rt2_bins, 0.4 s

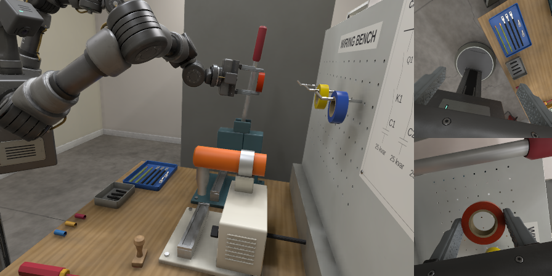R 694 -463 1322, 86 -50 -8, 9 -2 100, 61. L 387 -16 1341, 0 0 -100, 0 -100 0, 110. Camera 72 -1048 1384, 57 77 -30, 81 -58 5

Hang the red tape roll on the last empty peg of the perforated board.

0 160 93 133 126 115 120 137 128 128 128 128 128 128 0
